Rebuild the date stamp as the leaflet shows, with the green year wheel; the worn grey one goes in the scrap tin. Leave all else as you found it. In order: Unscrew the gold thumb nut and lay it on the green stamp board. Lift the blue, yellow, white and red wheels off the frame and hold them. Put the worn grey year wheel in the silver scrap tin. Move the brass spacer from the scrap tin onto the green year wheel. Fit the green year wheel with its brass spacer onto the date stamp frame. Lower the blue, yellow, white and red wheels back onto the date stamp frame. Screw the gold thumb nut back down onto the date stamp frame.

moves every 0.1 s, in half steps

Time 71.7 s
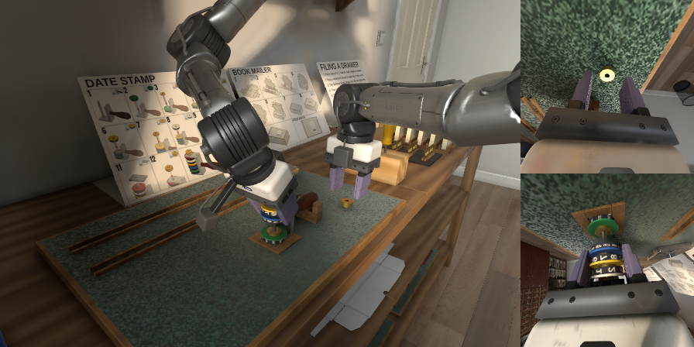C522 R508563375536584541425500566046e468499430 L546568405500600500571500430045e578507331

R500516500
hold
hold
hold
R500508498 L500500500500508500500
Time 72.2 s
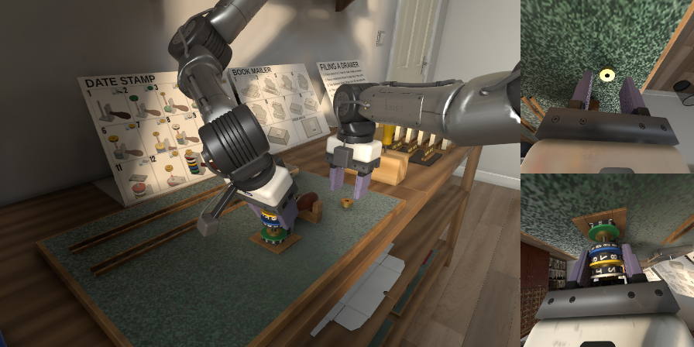C522 R508565375536584541425500566046e469500430 L546568405500600500571500430045e578507331

R500516500 L500502500500518500500
R500518500 L500514500500518500500e486492500
R498512500 L500524500500514500500
R500506500 L500530500500508500500
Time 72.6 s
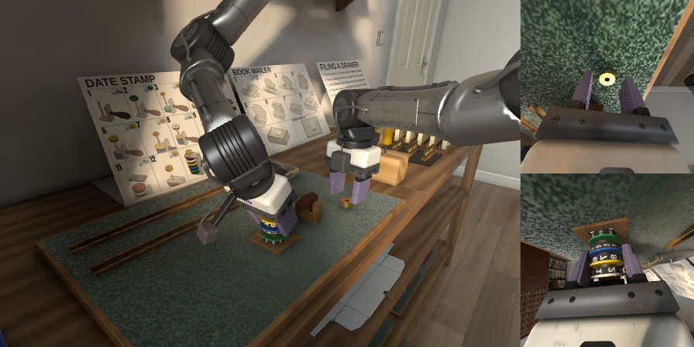C522 R508568375536584541425500566046e470501430 L546571405500600500562500422045e575506331

R500504500500500500517 L500528500
R500504500 L500522500
L500512500500500500473
hold
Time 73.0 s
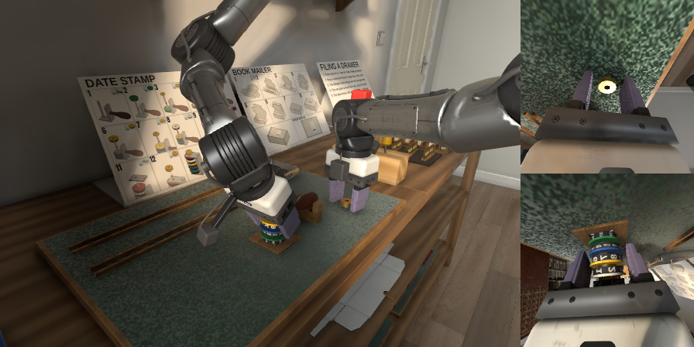C522 R508569375536584541425500566061e471501430 L546575405500600500562500421045e576507332

L500502500
hold
hold
hold
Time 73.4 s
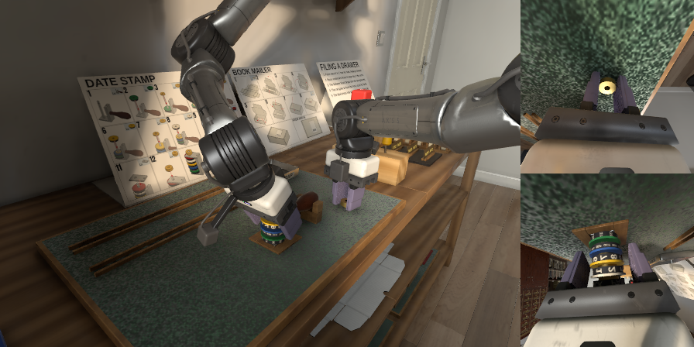C522 R508569375536584541425500566063e471501430 L546575405500600500562500421025e576507332

hold
hold
L500500500500500500493
L500500500500500500504
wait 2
R500476500
R500450500
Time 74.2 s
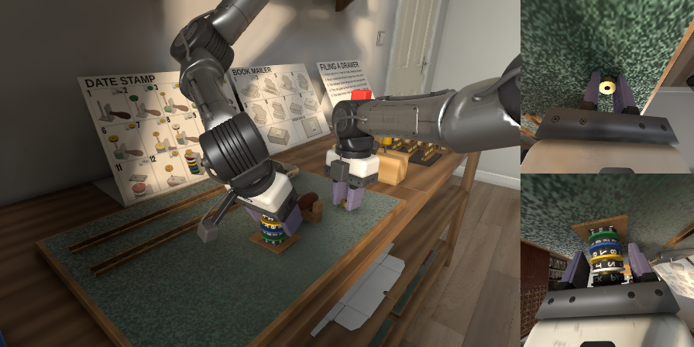C522 R508566375536584541425500567063e470501430 L546576405500600500562500421024e576507332

R500422498
R498412498500500500517e468468506 L500496500
R488420494 L498476500
R474440488500500500500 L496452496500498500500
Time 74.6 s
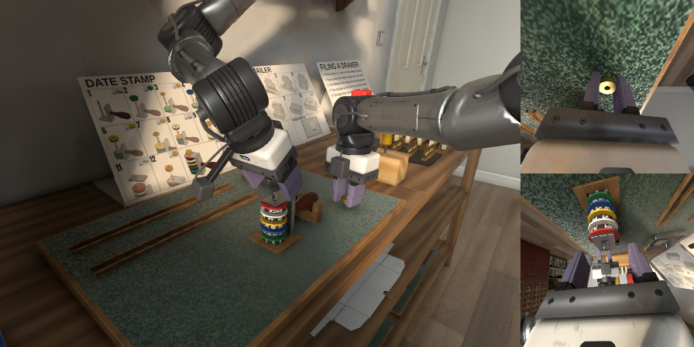C522 R506549374536584540425500566063e464495431 L546572405500600500562500421024e576507332

R450466476498500502500 L482432486500490500500e484478476
R428484464496500504500 L468426474500480500500e484474472
R410494456496500504500 L452440462500472500500e490476472
R404494452496500504500 L444458456500466500500e496482478
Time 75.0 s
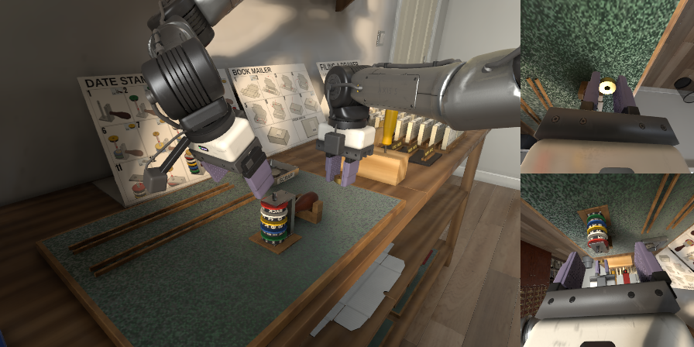C522 R491546366534586538425500567080e461490428 L539559399500600500573500432024e574502326

R404494452496500504500 L442470454500462500500e498484480
R402494452494500506500 L440470452500462500500
R402496452494500506500 L440470450500462500500
R404496452494500506500 L440472452500462500500
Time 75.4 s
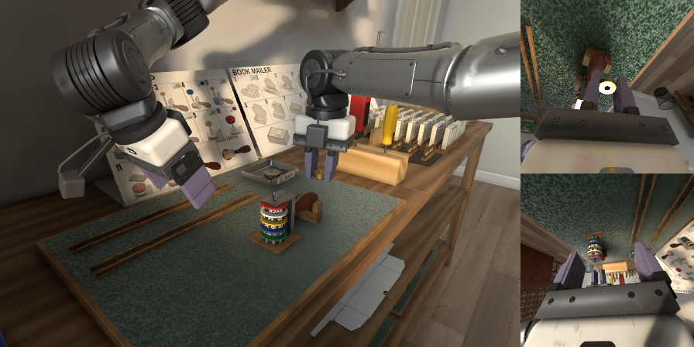C522 R471545356532588535425500567080e460484420 L526553389500600500589500454024e573499323

R410496454 L440472454500464500500
R416496458496500504500 L438470454500464500500e486482490
R434498468496500504500 L440470452498464500500e484480490
R456498478 L442472454498464500500e484482494
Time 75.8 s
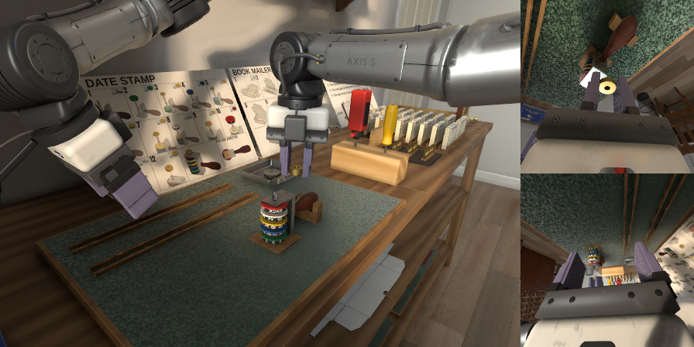C522 R455544348530590533426500567080e462479410 L514547379500600500598499479024e571496321

R478500490 L450478460500468500500e488488496
L458484468500474502500
L472502478500482502500
L486518490500488500500
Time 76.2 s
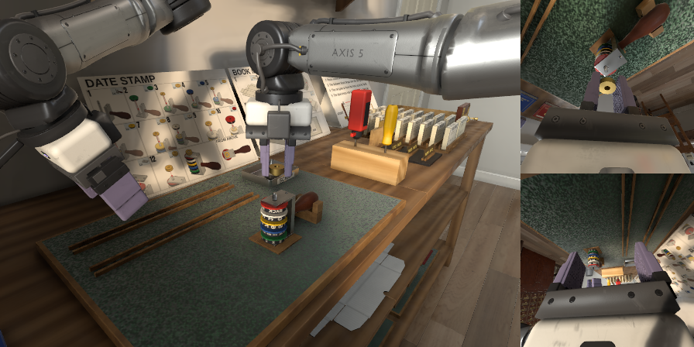C522 R453544348529590533426500567080e463478407 L506545373500600500600500496024e569494321

L496518496500480500500
L498508498500468500500
L500500500500474500500
hold
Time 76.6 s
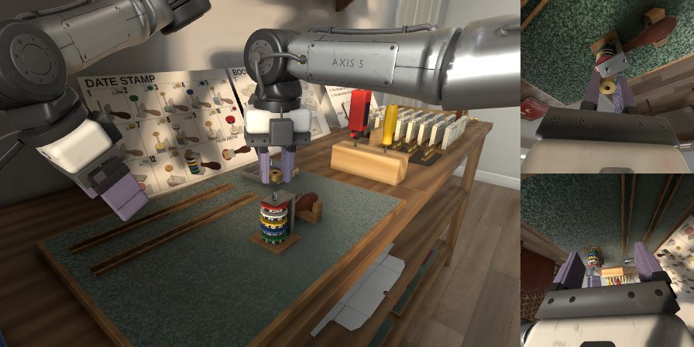C522 R453544348529590533426500567080e463478407 L506547373500600500599500513024e570497322

hold
hold
L500518500
L500534500
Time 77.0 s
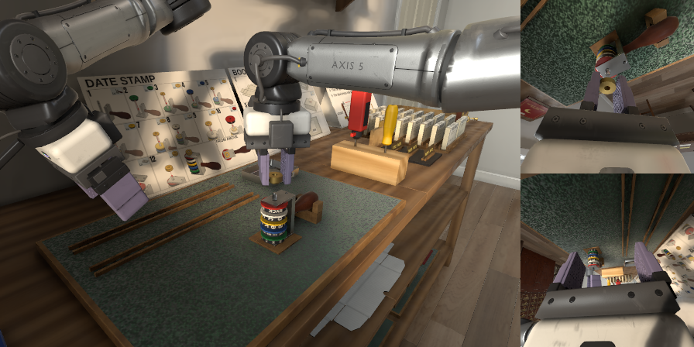C522 R453544348529590533426500567080e463478407 L506549373500600500599500512024e571497323

L502534500
L502522500
L500516498e500500500
L500514500500506500500e496496498
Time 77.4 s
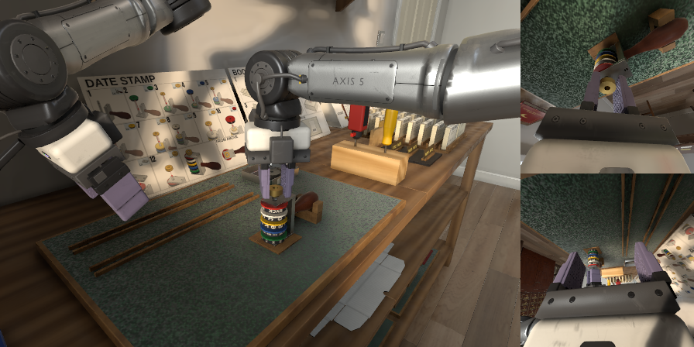C522 R453544348529590533426500567080e463478407 L506554373500600500599500512023e571499324

L498508500500544500500e488484490
L500502500500584500500e480470482
L500502500500606500500
L500502500500610500500
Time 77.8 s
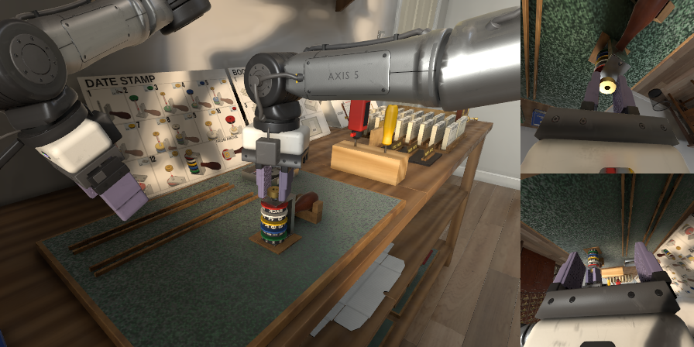C522 R453544348529590533426500567080e463478407 L506554373500600500589500455023e568494321

L500502500500610500500e474460484
L500502500500610500500
L502502500500612500500
L502502500500610500500e474460488
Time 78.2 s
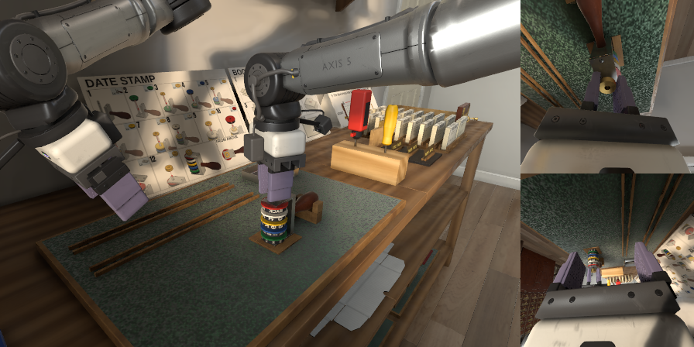C522 R453544348529590533426500567080e463478407 L506554373500600500531500405023e563486318

L502502500500610500500
L502502500500610500500
L502502500500610500500e476464496
L502502500500610500500
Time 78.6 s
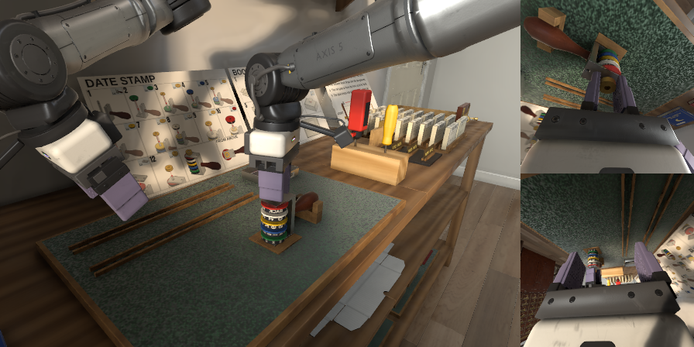C522 R453544348529590533426500567080e463478407 L506555373500600500455500411023e557478317

L500502500500610500500
L500502500500612500500e476466502
L500502498500610500500
L500502498500610500500
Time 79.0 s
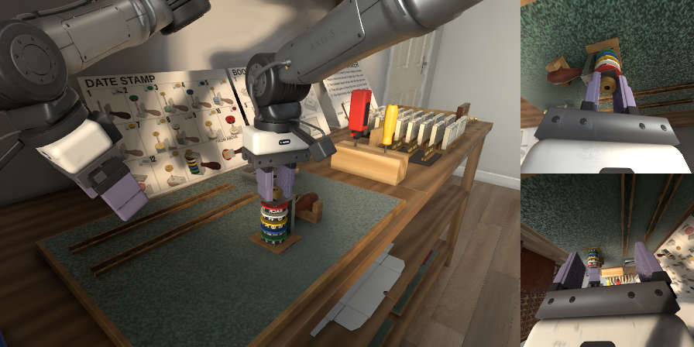C522 R453544348529590533426500567080e463478407 L506555373500600500405500469023e553471317

L500502498500610500500e480468506
L500502498500612500500
L500502498500610500500
L500502498500610500500
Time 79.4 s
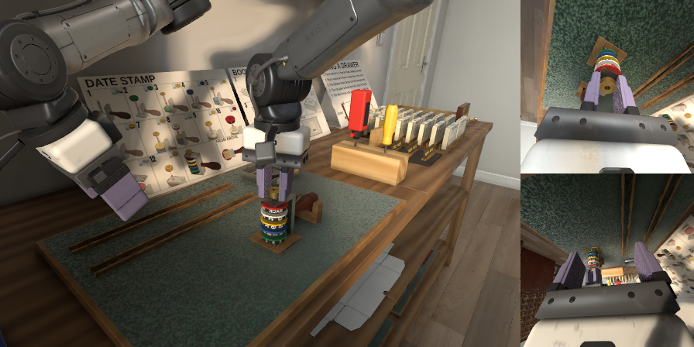C522 R453544348529590533426500567080e463478407 L506555373500600501411500546023e549465318

L500502498500610500500
L500502498500610500500e494494504
L498502498500610500500
L498502498500610502500e502506500
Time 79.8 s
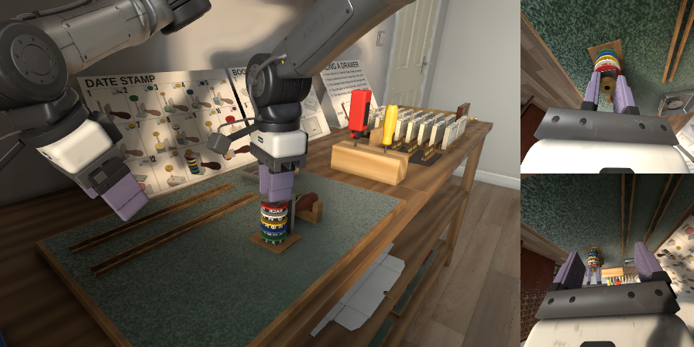C522 R454544348529590533426500567080e463478407 L506555373501600500470500595023e547462319

L498502498500610502500
L498502500500604500511
L498502500500572500500
L498502500500534502500
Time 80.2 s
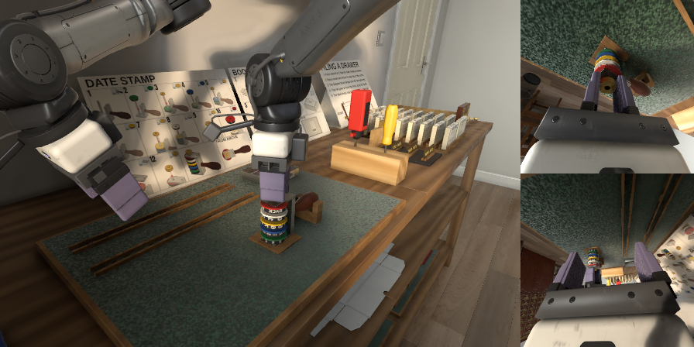C522 R453544348529590533426500567080e463478407 L506555373501600500530500595023e546460320

L500502500500510502500
hold
hold
hold
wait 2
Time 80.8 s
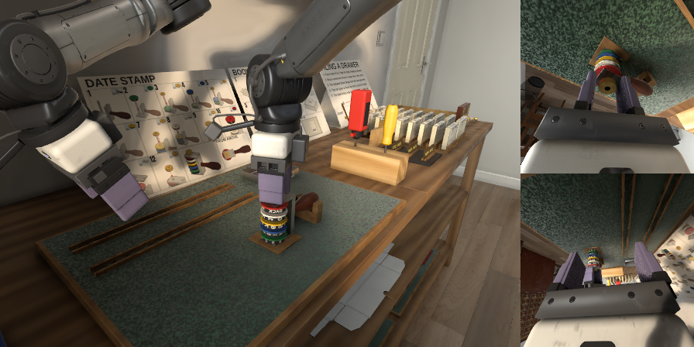C522 R453544348529590533426500567080e463478407 L506555373500600500532500595034e546460320

L500500500500456500500
L500500500500412500500
L500502500500390500500
L500500500500388500500
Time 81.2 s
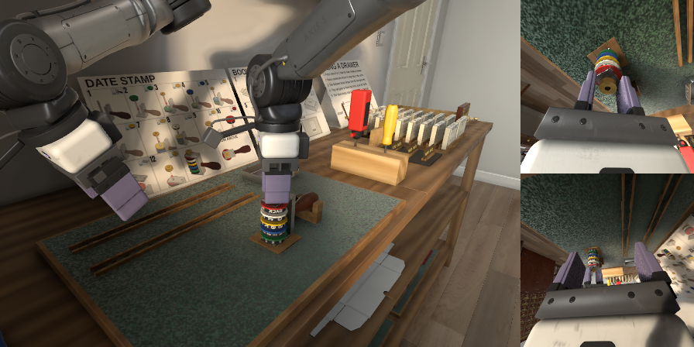C522 R453544348529590533426500567080e463478407 L506555373500600500483500599034e548464318

L498500502500388500500
L500500500500390500500
L500500500500390500500e518528496
L500500500500390500500
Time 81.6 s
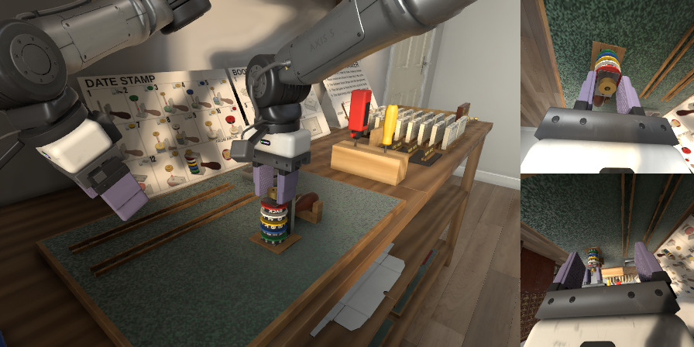C522 R453544348529590533426500567080e463478407 L506555373500600500418500557034e553471317

L500500500500388500500
L500502500500388500500
L500502500500390500500e520532500
L500500500500390500500
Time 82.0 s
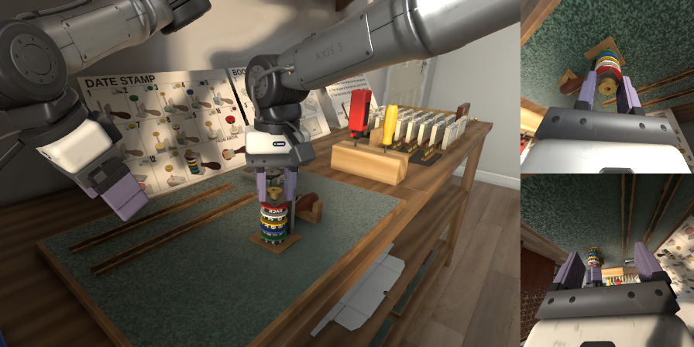C522 R453544348529590533426500567080e463478407 L506555373500600500402500481034e557478317

L500498500500388500500
L502500502500388500500
L500502500500388500500e524534508
L498500500500390500500
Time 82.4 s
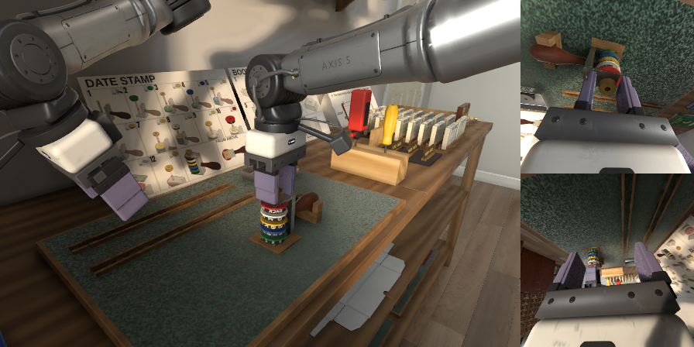C522 R453544348529590533426500567080e463478407 L506555373500600500445500416034e562485318

L498500500500390500500
L502502500500390500500
L502502500500388500500e526538516
L500500500500388500500
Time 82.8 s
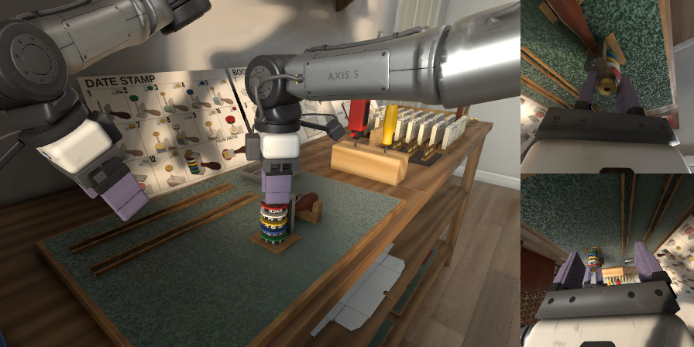C522 R454544348529590533426500567080e463478407 L506555373500600500521500402034e568493321

L498500500500390500500
L500500500500390500500
L500500500498390500500e524536526
L500500500498390500500
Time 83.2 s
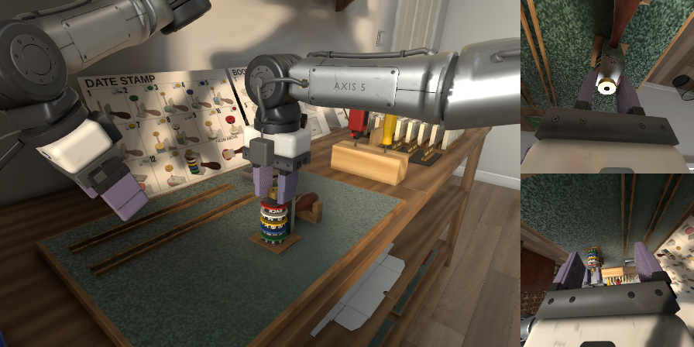C522 R454544348529590533426500567080e463478407 L506555373500600500585500447034e573501326

L498500502500390500500
L500500502500388500500e524538538
L500500500500388500500
L500500500500396500484
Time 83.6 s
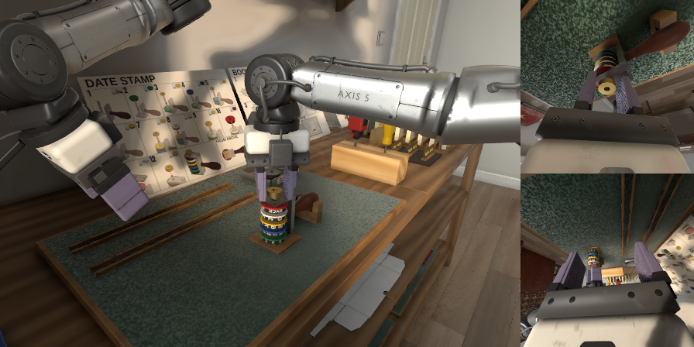C522 R453544348529590533426500567080e463478407 L506555373500600500597500523034e578509334

L502502500500430500500e516520528
L500502500498468500500
L500500498498490500500
hold
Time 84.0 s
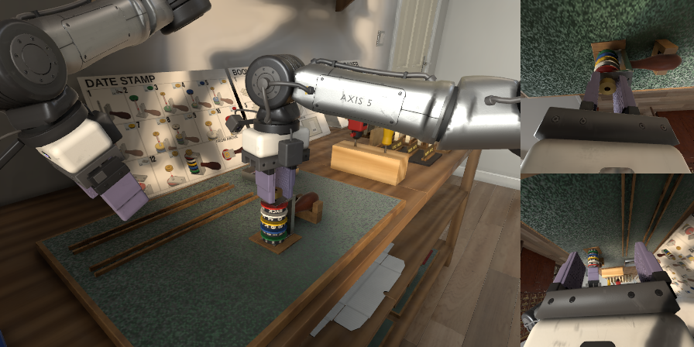C522 R453544348529590533426500567080e463478407 L506555373501600500584500554024e580512338

hold
hold
L500500500500502500493
L500500500500500500504
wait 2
L500500502500546500500
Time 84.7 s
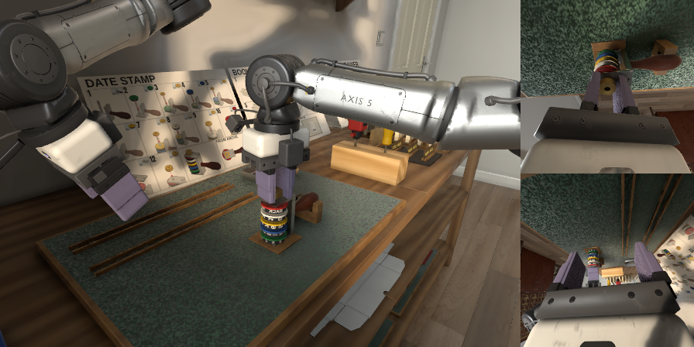C522 R453544348529590533426500567080e463478407 L506555373500600500584500554024e580512338

L500500502500590500500e480472460
L500500500502612500500
L500500498502614500500
L500500500500612500500e474458460
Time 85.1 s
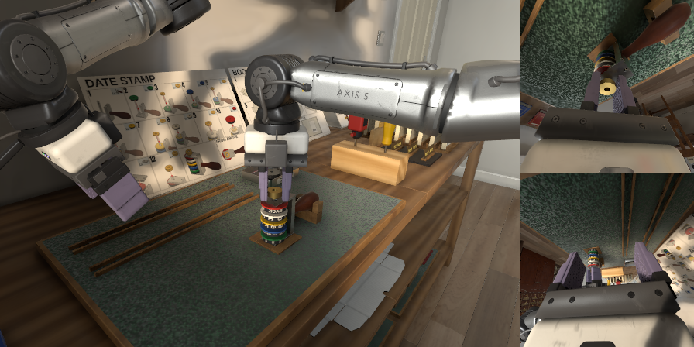C522 R453544348529590533426500567080e463478407 L506555373500600500599500485023e576506330

L500500500500612500500
L500500500500612500500
L500500500500614500500
L500500500500614500500e472456474
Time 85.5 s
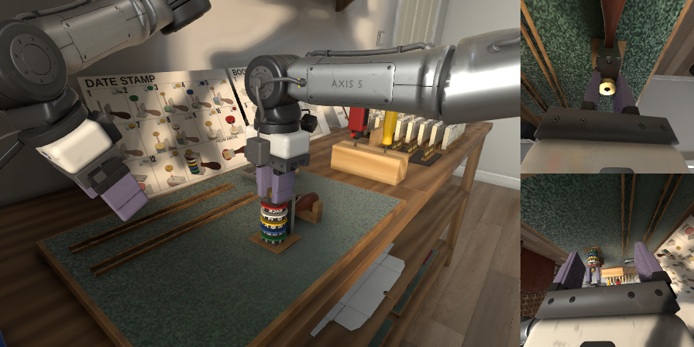C522 R453544348529590533426500567080e463478407 L506555373500600500558500418023e570497324

L500500500500614500500
L500500500500612500500
L500500500500612500500
L500500500500614500500e472458484
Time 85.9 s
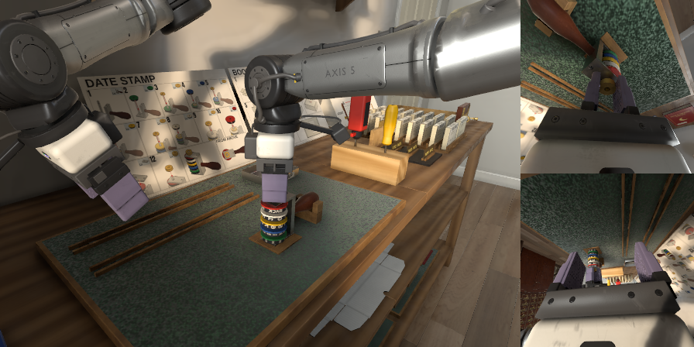C522 R453544348529590533426500567080e463478407 L506555373500600500481500402023e565489320

L500500500500614500500
L500500500500614500500
L500498500500612500500
L500498500500614500500e474460494
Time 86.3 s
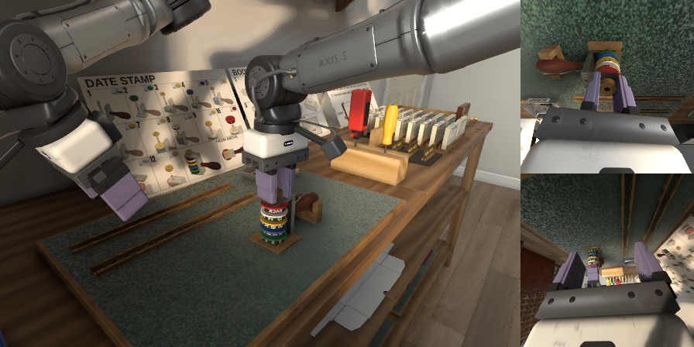C522 R453544348529590533426500567080e463478407 L506555373500600500415500447023e559481317

L500500500500612500500
L500500500500612500500
L500500500500612500500
L500500500500614500500e476462502
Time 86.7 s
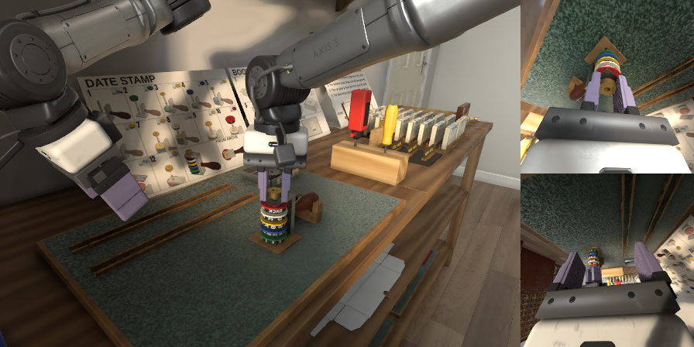C522 R453544348529590533426500567080e463478407 L506555373500600500403500524023e554474317

L500500500500614500500
L500500500500614500500
L500500500500614500500
L500500500500614500500
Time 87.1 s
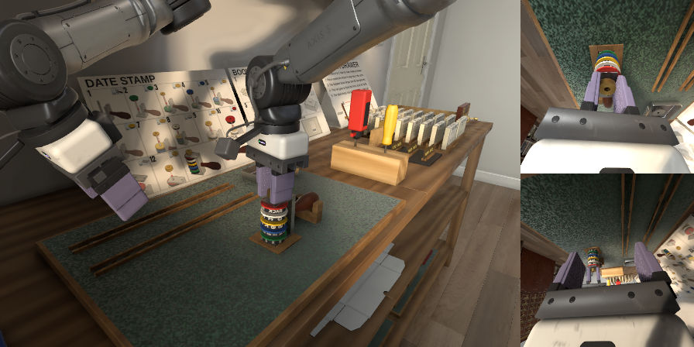C522 R453544348529590533426500567080e463478407 L506555373500600500451500587023e550467318

L500498500500606500511e480468508
L500498500500572500500
L500500500500534500500
L500500500500510500500
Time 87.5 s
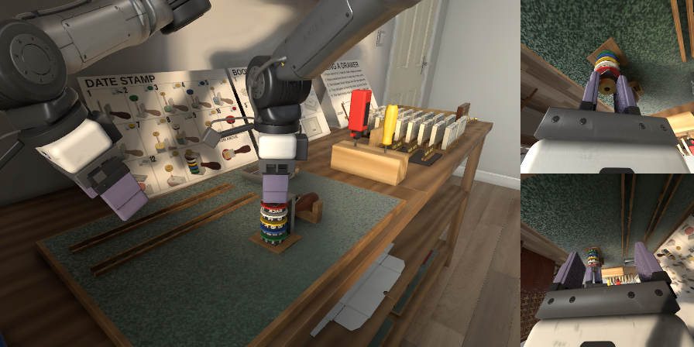C522 R453544348529590533426500567080e463478407 L506555373500600500502500600030e547463319

hold
hold
hold
hold
L500500500500454500500
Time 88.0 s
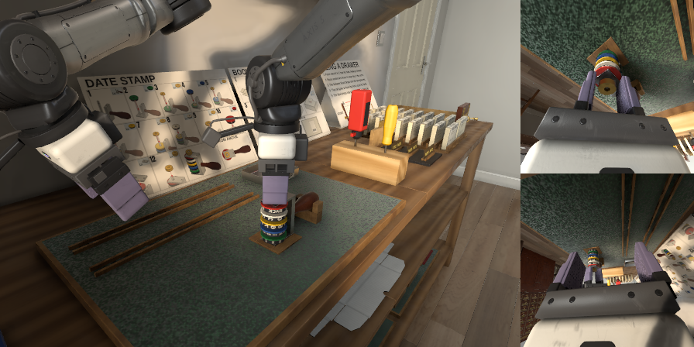C522 R453544348529590533426500567080e463478407 L506555373500600500500500600034e547463319

L502498498500408500500
L502500500500386500500
L500500500500386500500e518526494
L500500500500386500500
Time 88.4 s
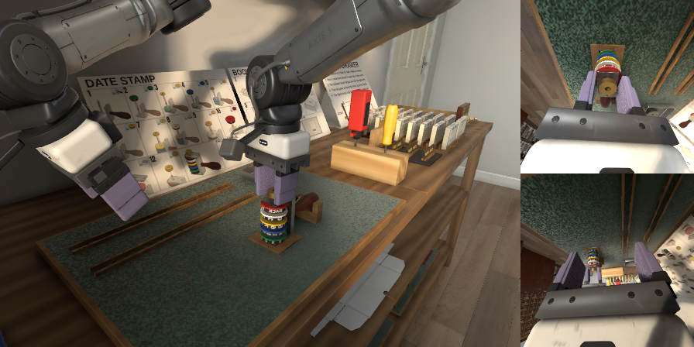C522 R453544348529590533426500567080e463478407 L506555373500600500429500570034e551468318

L500500500500386500500
L500502500500386500500
L500500500500384500500e520532498
L500500500500384500500
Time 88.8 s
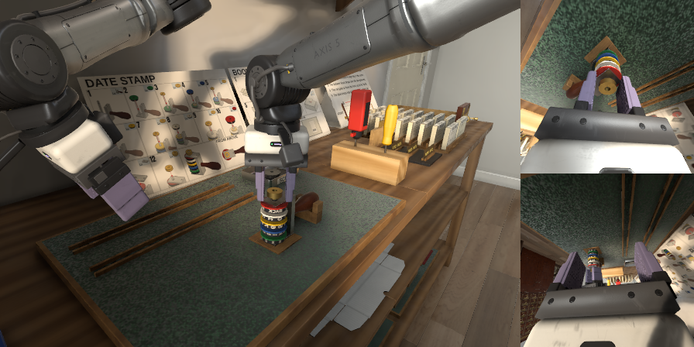C522 R453544348529590533426500567080e463478407 L506555373500600500400500496034e555475317

L500500500500386500500
L500500502500386500500
L500500502500384500500e524536506
L500502500500384500500
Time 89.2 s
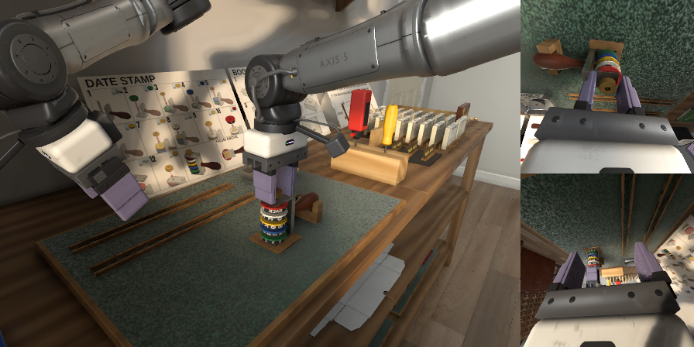C522 R453544348529590533426500567080e463478407 L506555373500600500436500424034e560483318

L500502498500386500500
L500500500500386500500
L500500500500386500500e524536512
L500500500500384500500
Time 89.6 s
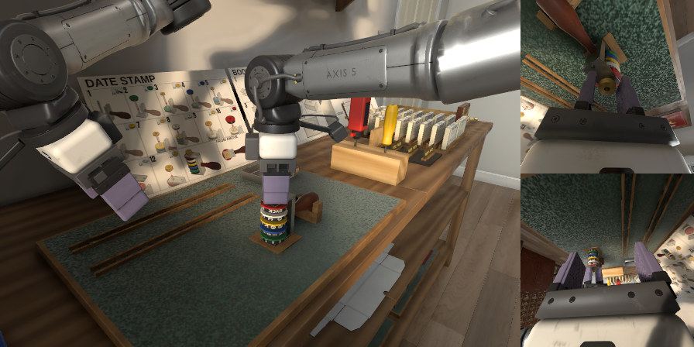C522 R453544348529590533426500567080e463478407 L506555373500600500511500401034e566491320

L500500500500384500500
L502500502500386500500
L500500500500386500500e526538524
L500500500500386500500
